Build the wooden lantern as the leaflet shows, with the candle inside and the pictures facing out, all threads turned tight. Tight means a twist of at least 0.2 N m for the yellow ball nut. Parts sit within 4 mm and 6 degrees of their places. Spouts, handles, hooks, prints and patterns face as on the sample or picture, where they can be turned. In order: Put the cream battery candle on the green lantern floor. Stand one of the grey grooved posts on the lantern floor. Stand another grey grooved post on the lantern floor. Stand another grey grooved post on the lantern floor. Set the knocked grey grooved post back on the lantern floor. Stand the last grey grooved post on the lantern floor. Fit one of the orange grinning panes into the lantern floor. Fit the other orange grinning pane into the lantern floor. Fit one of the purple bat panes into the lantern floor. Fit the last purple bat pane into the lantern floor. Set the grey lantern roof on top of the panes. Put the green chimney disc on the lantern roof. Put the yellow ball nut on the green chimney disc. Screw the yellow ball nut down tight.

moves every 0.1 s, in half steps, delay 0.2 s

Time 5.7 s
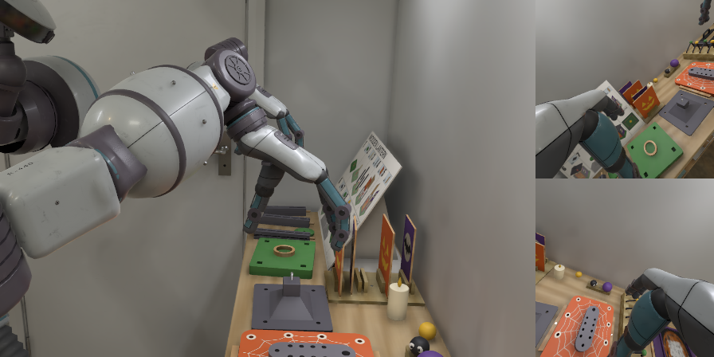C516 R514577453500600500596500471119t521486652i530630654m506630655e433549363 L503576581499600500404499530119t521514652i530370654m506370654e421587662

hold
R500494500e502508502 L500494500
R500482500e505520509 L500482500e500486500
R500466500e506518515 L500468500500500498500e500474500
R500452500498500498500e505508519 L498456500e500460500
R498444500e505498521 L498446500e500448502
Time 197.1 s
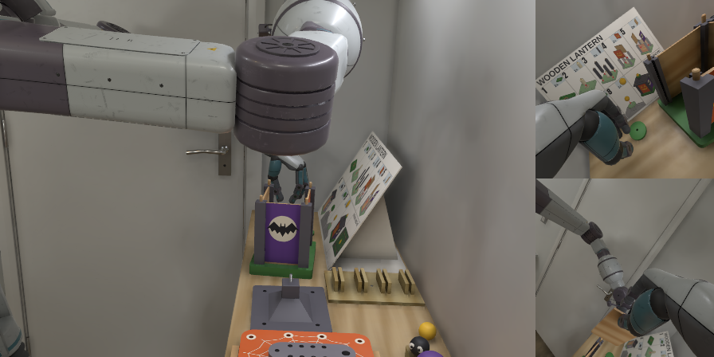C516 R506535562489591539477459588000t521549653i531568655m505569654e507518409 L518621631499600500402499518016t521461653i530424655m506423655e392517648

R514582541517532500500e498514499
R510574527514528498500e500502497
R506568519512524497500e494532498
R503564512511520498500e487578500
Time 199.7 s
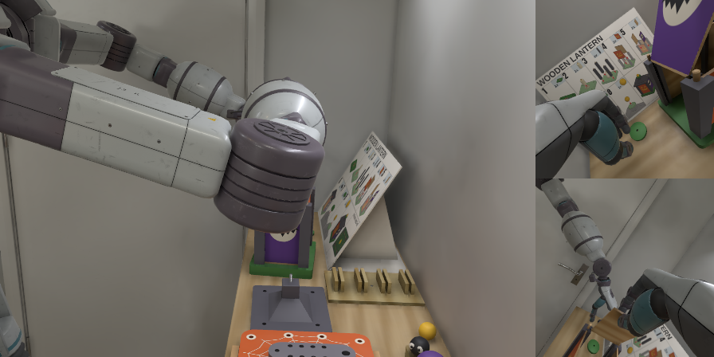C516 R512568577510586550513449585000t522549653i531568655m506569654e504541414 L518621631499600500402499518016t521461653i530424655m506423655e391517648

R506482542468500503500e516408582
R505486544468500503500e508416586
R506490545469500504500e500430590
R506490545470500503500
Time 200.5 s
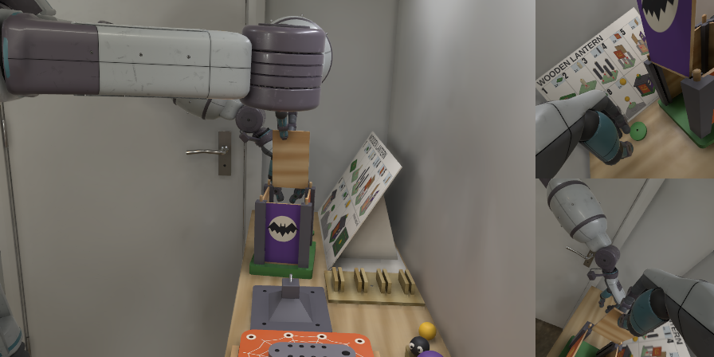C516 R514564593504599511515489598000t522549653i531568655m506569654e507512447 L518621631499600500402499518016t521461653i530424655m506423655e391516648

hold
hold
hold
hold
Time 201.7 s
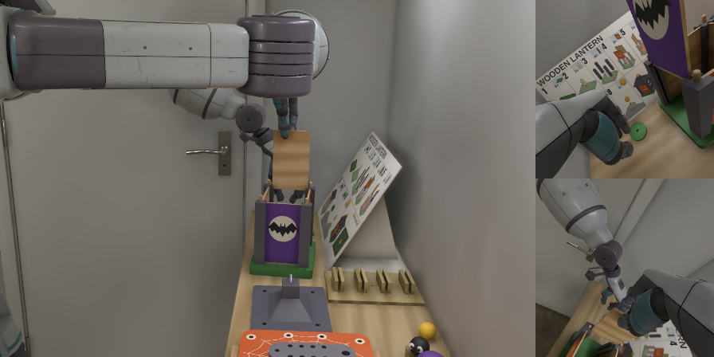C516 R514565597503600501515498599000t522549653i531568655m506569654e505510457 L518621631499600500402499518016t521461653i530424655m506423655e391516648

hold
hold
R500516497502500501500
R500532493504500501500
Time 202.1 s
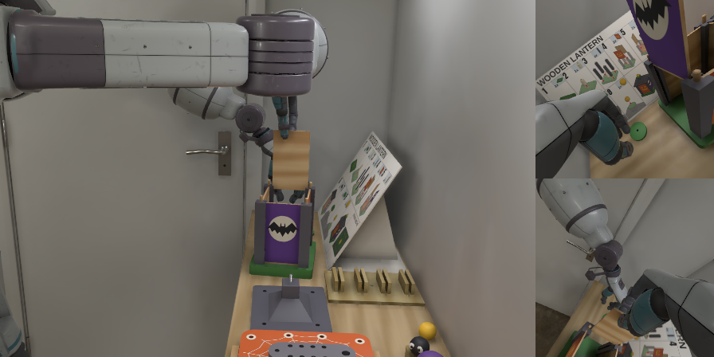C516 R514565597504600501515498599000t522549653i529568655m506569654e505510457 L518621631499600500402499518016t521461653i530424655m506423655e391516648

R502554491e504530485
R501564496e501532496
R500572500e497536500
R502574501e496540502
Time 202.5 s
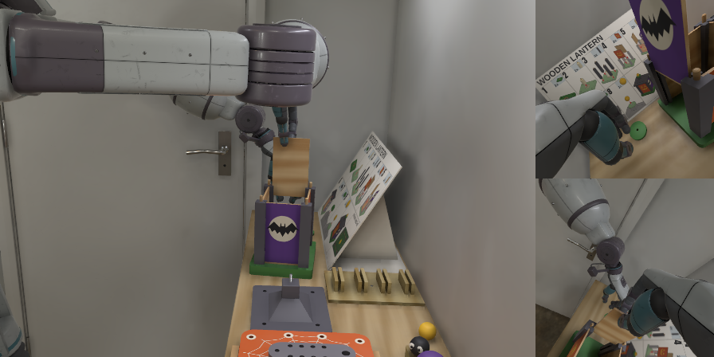C516 R514571596503600503515497599000t521549653i529568654m505569654e505514455 L518621631499600500402499518016t521461653i530424655m506423655e391517648

R502574501500500500500e496538502
R500574500e496540502
R500568500e495536504
R500560497e493532502
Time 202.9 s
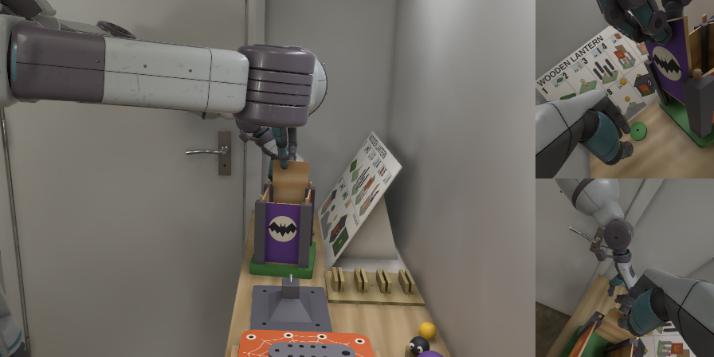C516 R514587596503600503515497599000t521549653i529568654m505569654e505522455 L518621631499600500402499518016t521461653i530424655m506423655e391517648

R500542500e494522501
R498532499
R498524499
R501520498
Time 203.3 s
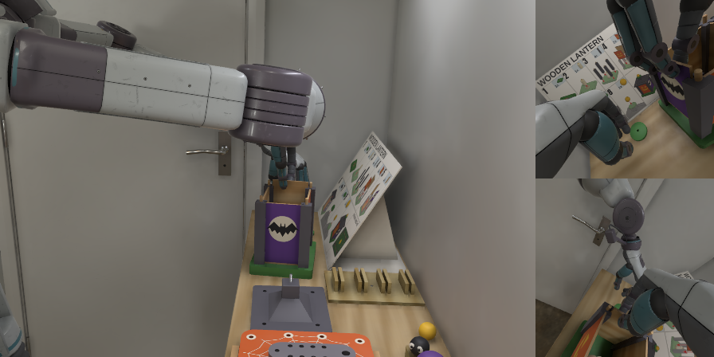C516 R514599596503600503514496599000t521549653i529568654m505569654e503529456 L518620631499600500402499518016t521461653i530424655m506423655e391516648

R501512498
hold
hold
Li500499500
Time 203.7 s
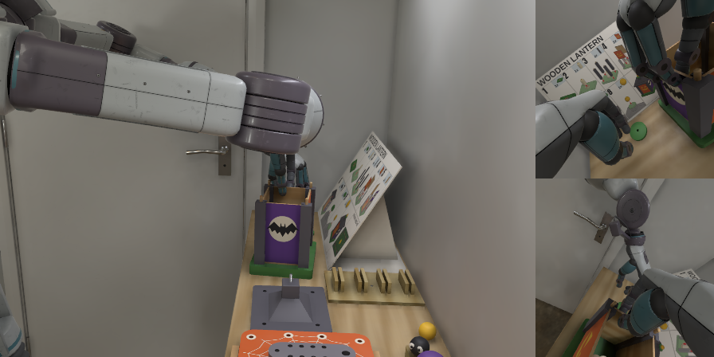C516 R514603596503600503514496599000t521549653i529568654m505569654e503531456 L518621631499600500402499518016t521461653i530424655m506423655e391517648

Lt500506501i499492502m500504497
Lt499521503i497475503m500517482
Lt500538502i494459501m502524459
Lt501541499i493458497m502516449
Lt501532496i495473495m502504461
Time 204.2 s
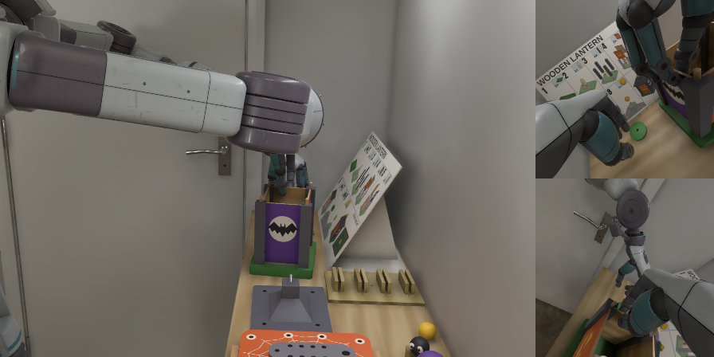C516 R514603596503600503514496599000t521549653i529568654m505569654e503531456 L518621631499600500402499518025t521468655i529413657m506431649e391517648

Lt500518496m500498481
Lt500508498m500499493
hold
Lm500500499
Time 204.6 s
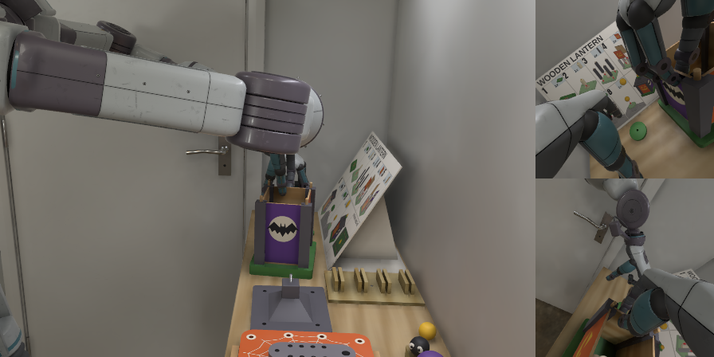C516 R514603596503600503514496599000t521549653i529568654m505569654e503531456 L518621631499600500402499518082t521511653i522372653m509446595e391517648

Rt503516495i500489496 Lt500496501i499504501
R501502498t501507498i500495498m500496498 L508506499500508500500t500492502i500510502
R501498498t500500499i499500500m500500501 L520516493500522500500t500489501i500512501
Rt500499500i500501500m500501500 L531524488500532500500t500489500i500512500
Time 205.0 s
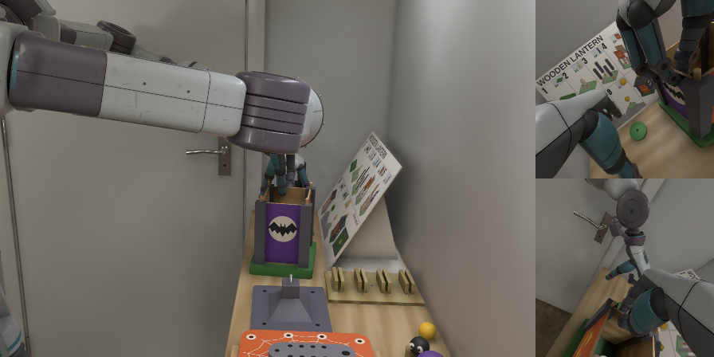C516 R514603596503600503514496599000t521549653i529568655m505569654e503531456 L518621631499600500402499518081t522511652i521373654m508446593e391517648

L538522489500538500500t500489500i500510500
Ri500501500m500501499 L540520487500540500500t500490500i500510500
R500498500t500499500i500501500m500502500 L538518486500540500500t500490500i500510497
R500480500t500494500i500505500m500505500 L534524488500540500500t500491497i500505499
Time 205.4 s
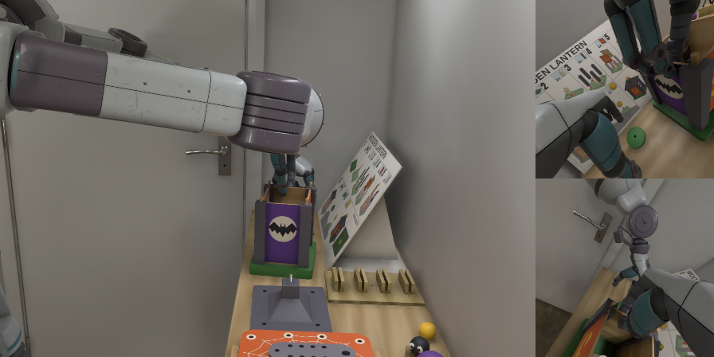C516 R514602596503600503515497599003t521547653i529570655m505570654e503531456 L525625629499600500409499541059t522497653i522389655m508446593e399521646

R499454502t500490500i500509500m500508500 L529530492500540500500i500504497e559534474
R495428496500504500500t500489500i501511500m500510500e510454490 L519534494500534500500t500497501i500507497m500500499
R488418486500512500500t500489500i501511500m500511500e510444483 L510534497500526500500t500501501i500502497m500499500
R479432464499522502500t500489500i501510500m500511500e512450464 L503526500500518500500t500498497i500499499
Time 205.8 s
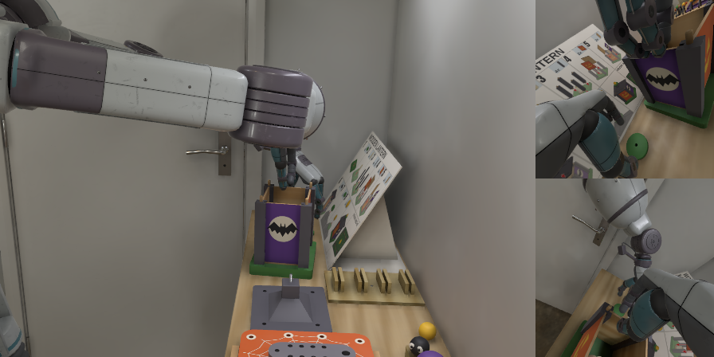C516 R514596596503600503515496599017t521540653i529577655m505577654e504529455 L532630627499600500425499566044t522487651i522399652m508446593e411529641

R468466439499532502500t500489500i500510500m501511500 L498514499t500493500i500503500m500500499
R468498419499538502500t500491500i500508500m501508500 Lt500501500i500499499m500501500
R474508411499540502500i500505500m500504500 L500500500503500500500t500500499i500499500
R483512410499540502500 Lt500496500i500504499m500500498
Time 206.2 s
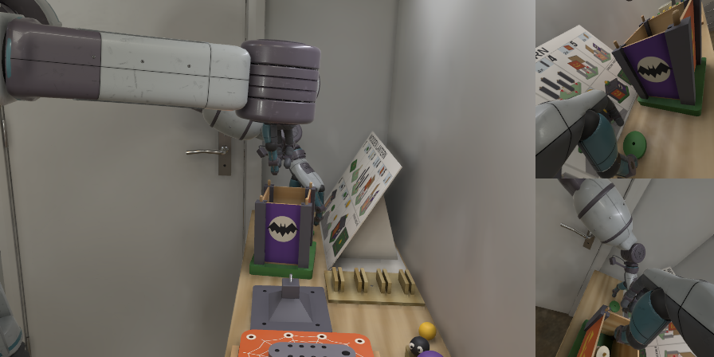C516 R509585587503600502533497594044t521527653i530590655m506591654e506519448 L532635626499600499432500574039t522483651i522402650m508445592e417533637

R487518408499538502500e505508434 L500500500500500500500t500488500i501511499m500501496
R492520407498538503500e504508435 Lt501488500i502512498
R500518407498540503500e501510438 Li501506499m500500496
R502520407496540502500e498516439 Lt500498500m500500496
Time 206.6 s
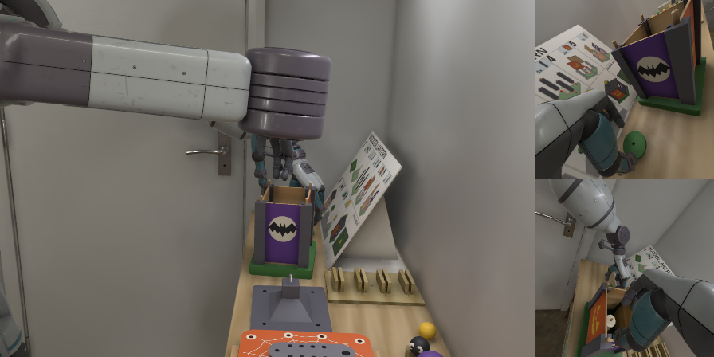C516 R505588567503600502558497581050t521523653i530593655m506593654e508521432 L532635626499600500432499574029t522477652i523409649m508446590e417533637

R508522406497538500500e497516440 Lt499512497i498487501m500499505
R512524407497538500500e494516441 Lt499511502i499491501m500499506
R517528408498540503500e493520442 L500502500t500503502i500499500m500499501
R522528411498540503500e491520446 Lt500492501i501509498m500500496
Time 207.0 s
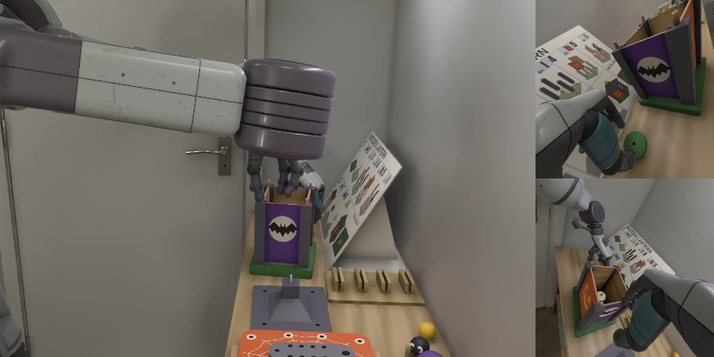C516 R506591548502600501579497561050t521523653i530593655m506593654e508524419 L532635626499600500432499574032t522478650i522405649m508446590e417533638

R525536414498540503500e490524450 Lt501488499i501510498
R527546420497540500500e487528458 Lt501492499m500500496
R530554427497538500500e486532465 Lt500498499i500501500m500500496
R529566442497538500500e487540480 Lt500502500i500498501m500500496
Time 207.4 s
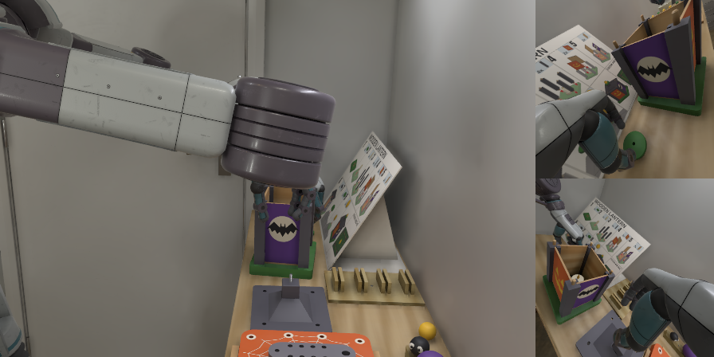C516 R511598529501600501594499535050t521523653i530593655m506593654e506529406 L532635626499600500432499574023t522473652i523413647m508446588e417533638

R525580456499540502500e490552497 Lt500503500i500497501m500500496
R518576473499534502500e490550510 Lt500503501m500500496
R510562487497524500500e491542516 Lt500501500
R502540497498514499500e495526516 Lm500499497
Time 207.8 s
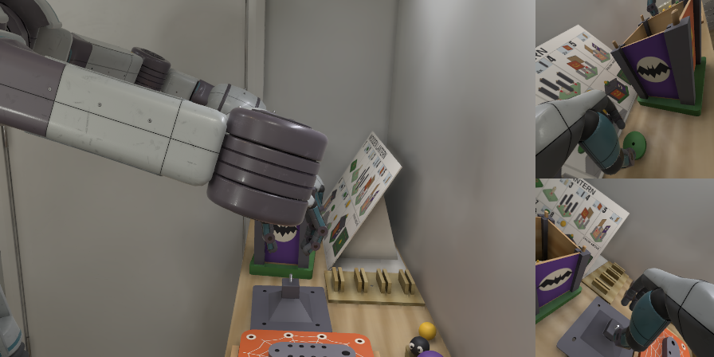C516 R517614517499600501600500505050t521523653i530593655m506593654e502540401 L532635626499600500432499574025t522474652i523411648m508446581e417533638

R498524499
R500508500500502500500 Lm500499499
hold
hold
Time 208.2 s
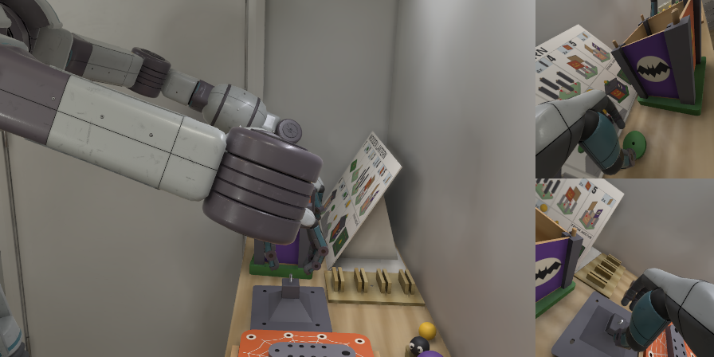C516 R517620517500600500600500499050t521523653i530593655m506593654e502544403 L532635626499600500432499574026t522474651i523411648m508445579e417533638

hold
hold
hold
R500512497500498500500
R498524496498496499500
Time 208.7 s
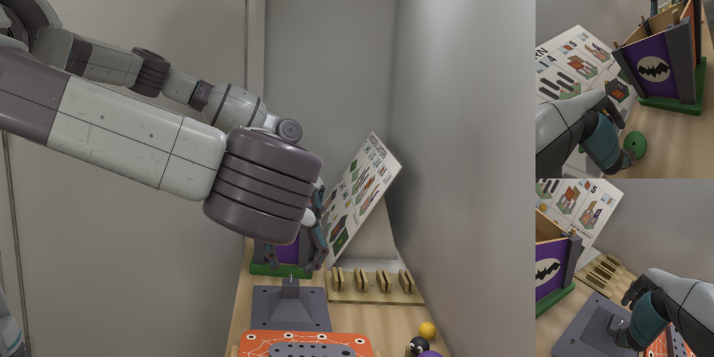C516 R517620517500600500600500498050t521523653i530593655m506593654e502544403 L532635626499600500432499574026t522474651i523411648m508445579e417533638

R499536494
R501538498500498500500
R500538500e494516501
R499536502e496512505
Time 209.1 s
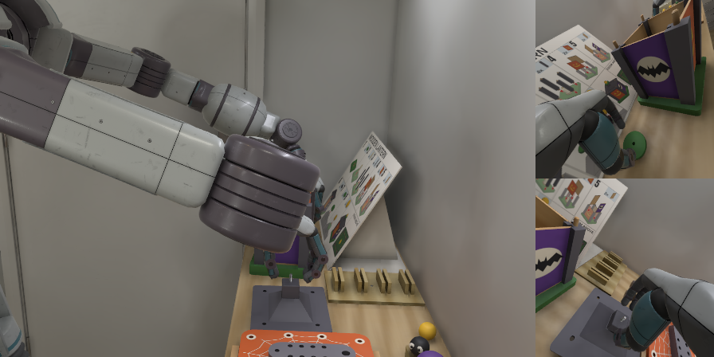C516 R517625516500600500600500500050t521523653i530593655m506593654e501546403 L532635626499600500432499574026t522474651i523411648m508445579e417533638

R500522500
hold
hold
hold
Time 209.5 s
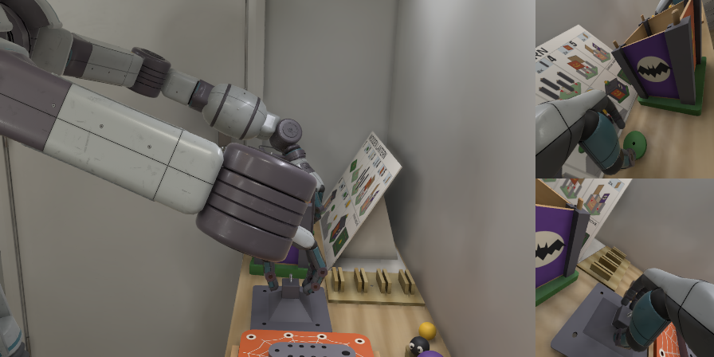C516 R517631516500600500600500501050t521523653i530593655m506593654e500549403 L532635626499600500432499574026t522474651i523411648m508445579e417533638

Rt501504500i500498500m500499500 L501498498500512500500
R500498500t501507500i500494500m500495500 L501496496500522500500
L501494496500528500500
Rt500505500i500494500m500495500 L501494498500532500500
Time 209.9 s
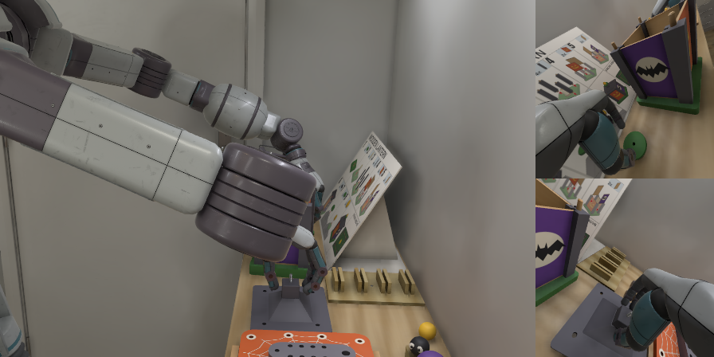C516 R517631516500600500600500500048t521525653i530592655m506593654e500549403 L533635626499600500437500577026t522474651i523411648m508445579e418534637

Rt500504500i500494500m500495500 L501494498499534502500
Rt500504500i500494500m500495500 L500496500499532502500
Rt500499500i500499500m500495500 L500502500502532501500
Rt500501499i500498499m501500500 L499504502502532501500e541504476
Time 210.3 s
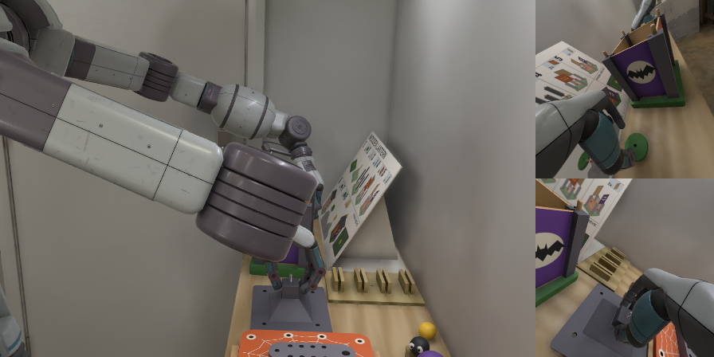C516 R517631516500600500600500500034t522531654i530584655m506585654e500549403 L533633626499600499459500591026t522474651i523411648m508445579e425536633

Rt500511498i500492498m500498499 L500508500500526500500
R500496500t501521495i500486497m500496498 L502510501500518500500
R497478500t502528492i499482495m500492497 L500510500500510503500
R498452503500502500500t503526492 L500504500
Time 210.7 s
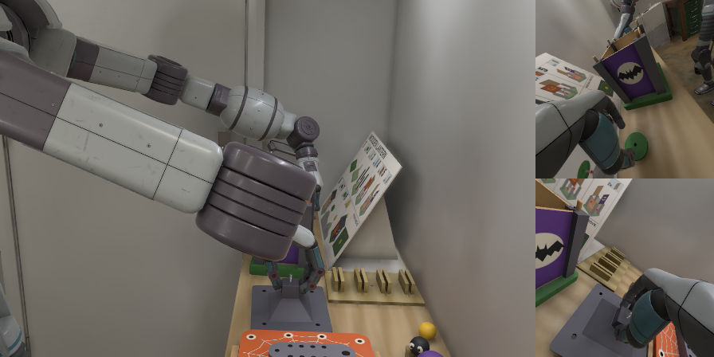C516 R517631516500600500600500500032t521531653i530583655m506584654e500549403 L533634626500600500476500597026t522474651i523411648m508445579e430537630

R492424507t503526492m500491497e512464504
R483406512500502500500i500482495e517456510
R483394520500504500500e518454519
R482394524e517454528
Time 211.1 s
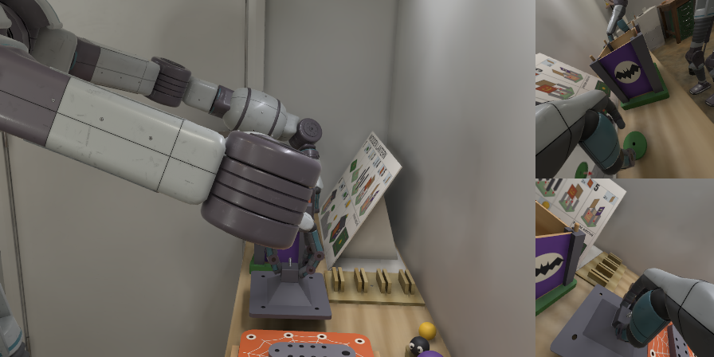C516 R516619517500600500600500499031t521533653i529583655m505584654e501545403 L533635626499600500479500598026t522474651i523411648m508445579e433538628

R486394532499504502500e517452538
R488394536e516452545
R490398543497504500500e516454552
R494400551498504499500e514452561 L500500500
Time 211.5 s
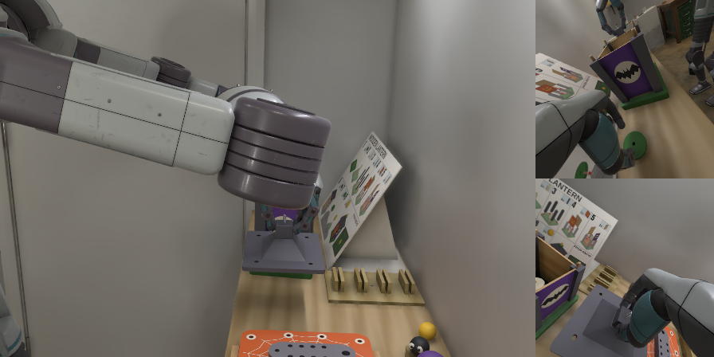C516 R512597522500600501600500497031t521533653i530583655m505584654e505535408 L533635626499600500478500598026t522474651i523411648m508445579e433538628

R500404560500504500500e514428568
R502412567e513388572
R507420578500504500500e508384583
R512432587500504500500e498424589
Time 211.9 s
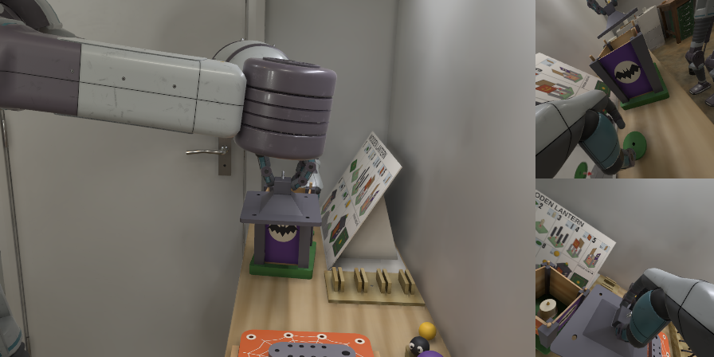C516 R512574535500600500600500494031t521533653i530583655m505584654e509517424 L533635626499600500478500598026t522474651i523411648m508445579e433539628

R515454596500504500500e494466595
R519472604500504500500e487484600
R517496608e483498602
R514516605501504498500t504526493e479510602
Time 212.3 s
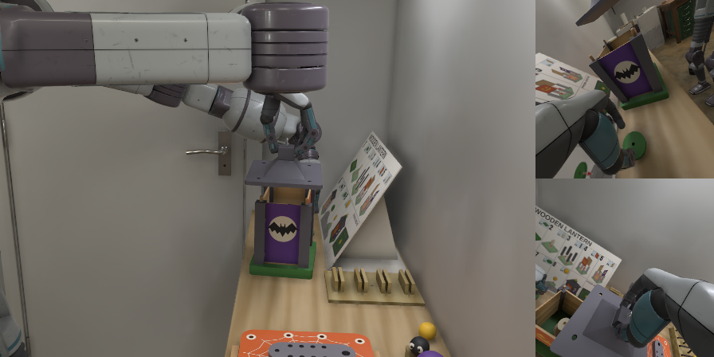C516 R514564552499600500600501491031t521533653i530583655m505584654e508506438 L532635626499600500478500598026t522474651i523411648m508445579e433539628

R505544596e476526595
R500560583502504497500
R498562553e482552551
R498556523
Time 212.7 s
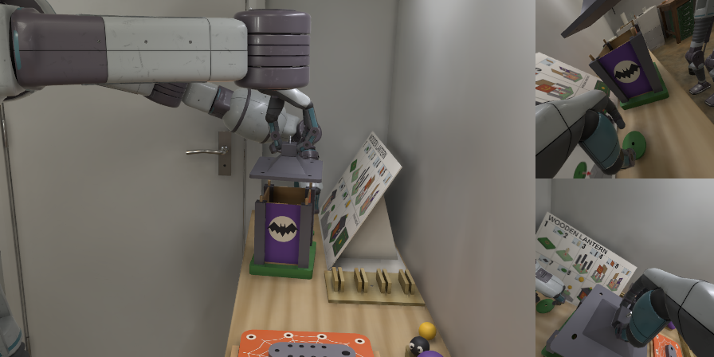C516 R516571576499600499599501488031t522533653i530583655m505584654e502510465 L533635626499600500478500598026t522474651i523411648m508445579e433538628

R501536506
R503516500
hold
hold
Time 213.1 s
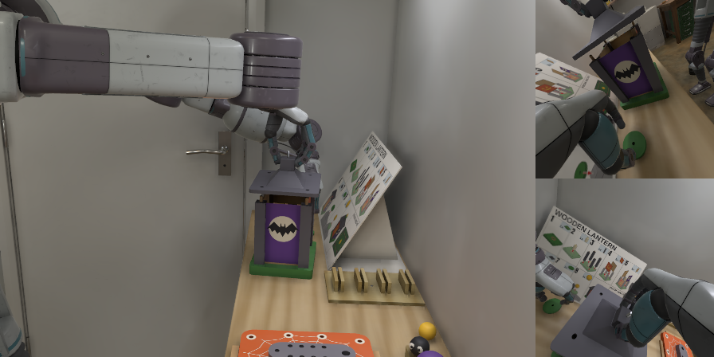C516 R516578579500600500599500487031t522533653i530583655m505584654e501516468 L533635626499600500478500598026t522474651i523411648m508445579e433539628

hold
hold
hold
hold
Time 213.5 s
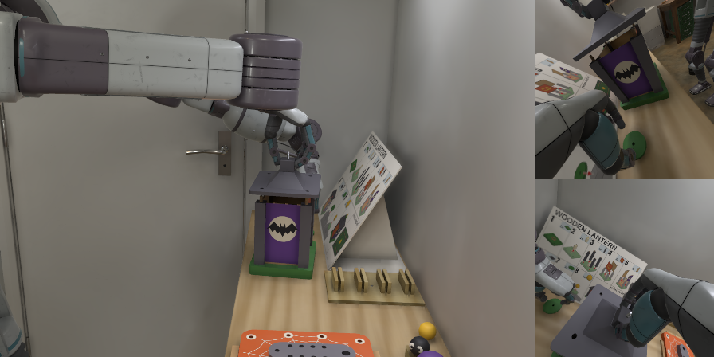C516 R516579579500600500599500487031t522533653i530583655m505584654e501517468 L532635626499600500478500598026t522474651i523411648m508445579e433539628

hold
R498504499500502500500 L500520500
R500508500501504498500 L500540500
R500512500 L498550499
R502508501 L503542500
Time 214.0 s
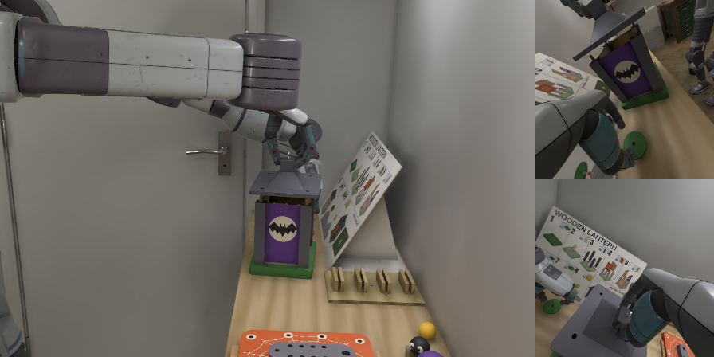C516 R516579579500600500599500487031t522533653i530583655m505584654e501517468 L533636626499600500478500598026t522474651i523411648m508445579e433539627

R500506500 L500526500
R498508499
R500510500 Lt499506501i499497499m500500501
R503510502 Lt500508502i499494500m500500503
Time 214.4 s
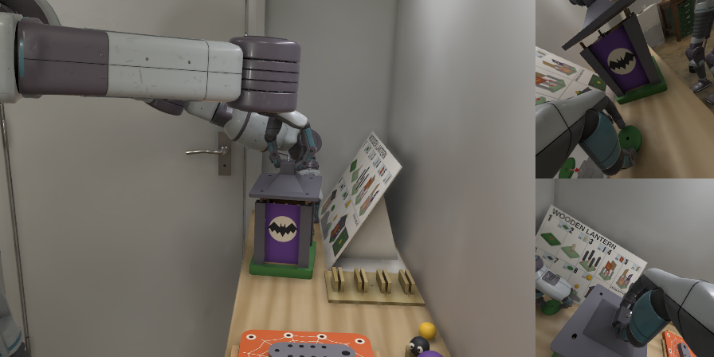C516 R516581579501600501599499486031t522533653i530583655m505584654e501519468 L532643626499600501478499598025t522473651i523411648m508445579e435544624

R505512504 Li499495500m500501504
R503512502 Lt500504501m500501504
R500508503 Li500500501
R500510503 Lt499501500i500501501
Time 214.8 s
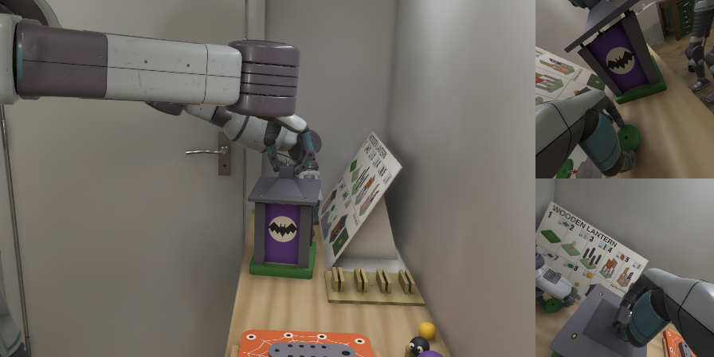C516 R516583579501600501599499486031t522533653i530583655m505584654e501520468 L533644626499600501478498598032t523478652i522406648m508445582e435544625

R502506504 Lt499500500i500502500m500500499
R503504502 Lt500499501i500502500m500499498
R503506502 Lt500502501i500499500
Lt500503501m500500501
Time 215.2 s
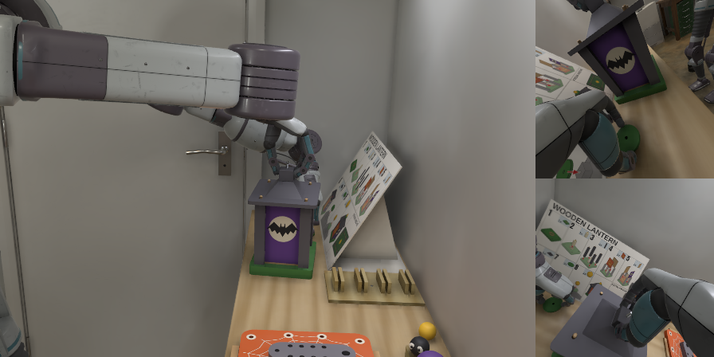C516 R516585579501600501599499486031t522533653i530583655m505584654e501521468 L533644626499600502478498598032t522478651i522406648m508446584e435544624

Li500499499m500501502
Li500499500m500501502
Rt502520495i499486496m501494498 L500508503t500501500i500501500
R502502501t501507499i500495499m500498500 L500482503i500502500e492484511
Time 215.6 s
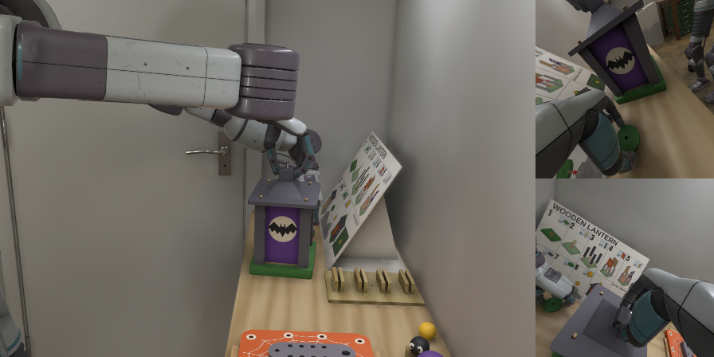C516 R516585579501600501599499486031t522533653i530583655m505584654e500521468 L532644626499600501478498598032t522478652i522405648m508446584e435544624

R500498500t500499500i500501500m500501500 L500456503497496498500t500499500i500503500m500499499e479468524
L502450501497482498500t500498500i500503500m500499498
Ri500501500m500501500 L500468500498470499500t500497500i500503500m500499497
Rt500500499i500501500m500501500 L494490498499464502500t500497500m500500497
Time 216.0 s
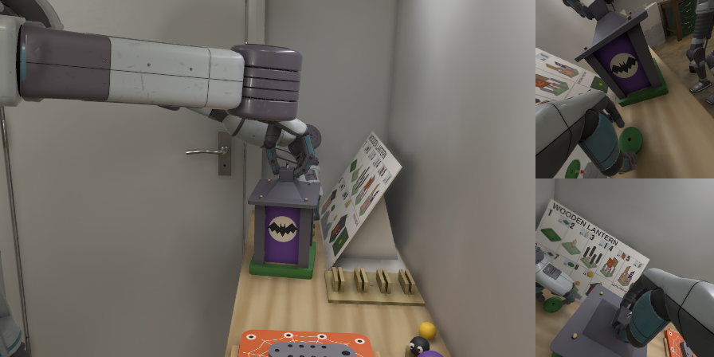C516 R516585579501600501599499486034t521530654i530584655m505585654e501521468 L533638626499600501476499597032t522478652i523407648m508445584e433540627

R501494498t500498500i500503500m500503500 L498492499498462499500t500497500i500502500
R503472500t500493500i500507500m500507500 L500490500498462499500m500500498
R501448498500498500500t500492500i500508499m500508500 L498492499498462499500
R501426496499490502500t500495500i500505499m500504500e508452489 L498492499498462499500t500499500i500501500e463478522
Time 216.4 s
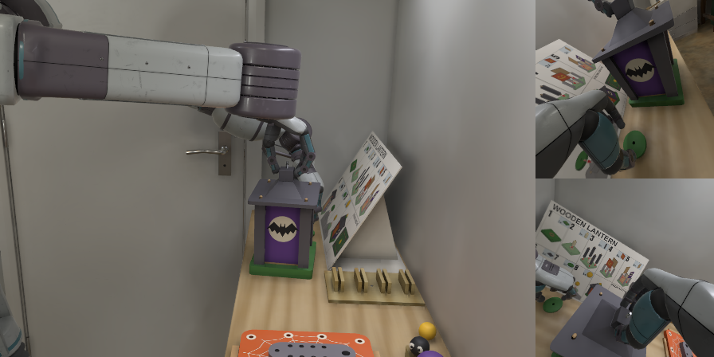C516 R516584579501600501599499486038t521529653i530587655m505587654e501520468 L533635626499600500451499587027t522475652i523410648m508445580e424536633

R504422488496480502500i500501500e512446474 L497496498500462500500
R517448468494472501500e520460447 L500498497500464500500t501499500m500499499
R531488446494466501500e526484419 L498504499500464497500
R539522432494464501500e526504402 L498512499501470498500
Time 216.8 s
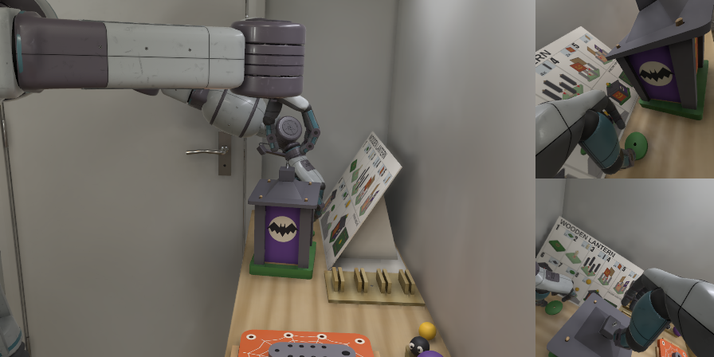C516 R516568577501600499600499496050t521523653i530593655m505593654e502512465 L532633626499600500429499570025t522474652i523411648m508445579e417532638

R540534430497464500500e520510400 L503510500501478498500
R537546430496464502500e516514402 L503508500500488500500
R536552432494462501500e512518404
R535552434496462499500e508520406
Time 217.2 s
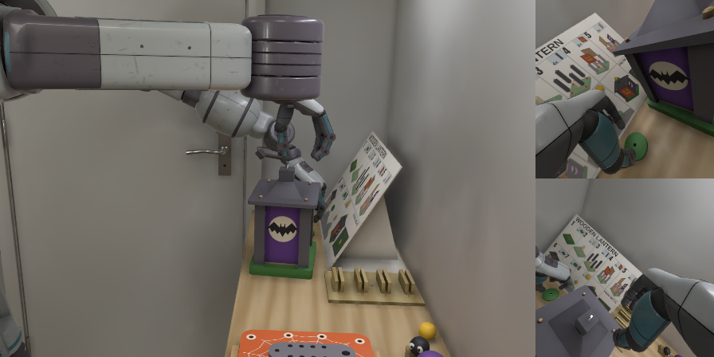C516 R524572563502600496598499522050t521523653i530593655m505593654e507510446 L533634625499600500416499555025t523474652i523411648m508444578e412529640

R538546433496464499500e502516407
R537544430496464499500e498514409
R534540431497466498500e496512412
R530530443498472499500
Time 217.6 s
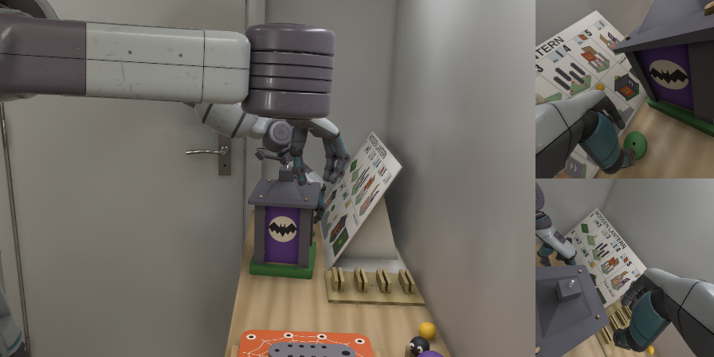C516 R532583549504600492588500548050t521523653i530593655m505593654e509513427 L532635626499600500416499554025t523474652i523411648m508444578e412529640

R521520458498480499500
R511512478498488499500
R506506492
hold
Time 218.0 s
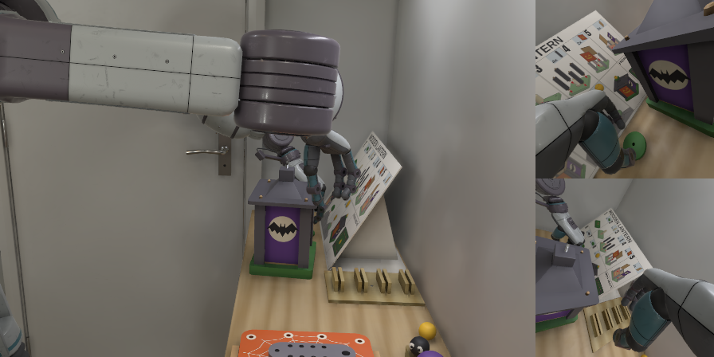C516 R538588538508599491577499564050t521523653i530593655m505593654e508515411 L532635625499600500416499554025t523474652i523411648m508444578e412529640

hold
hold
hold
hold
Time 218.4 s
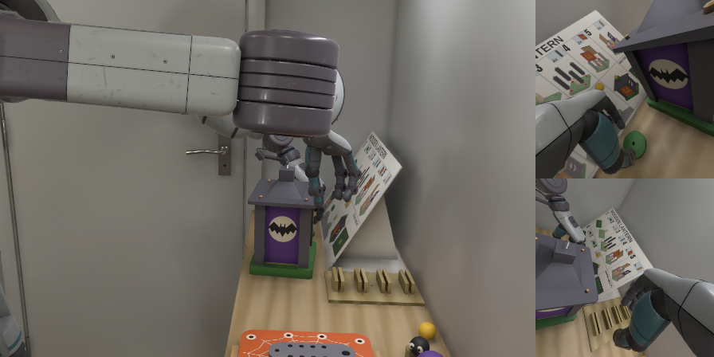C516 R538589537508599491577500564050t521523653i530593655m505593654e508516410 L532635626499600500416499554025t523474652i523411648m508444578e412529640

hold
L501512498
L501520498
L501524498
L503518500
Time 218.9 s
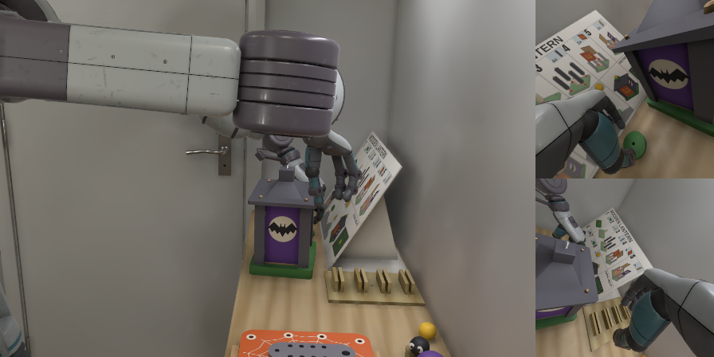C516 R538589537508599491577500564050t521523653i530593655m505593654e508516410 L532636625499600500416499554025t523474652i523411648m508444578e413530640

L500518500
L499518502
L500518500
L500518500
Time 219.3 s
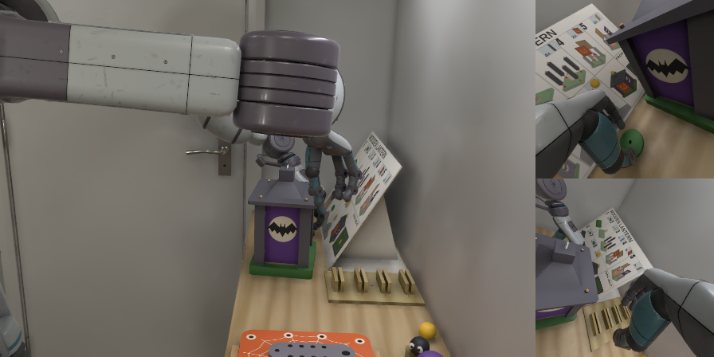C516 R538589537508599491577500564050t521523653i530593655m505593654e508516410 L533641625499600500416499554025t523474652i523411648m508444578e414533639

L500520500
L499520502
L500520500
L500520500
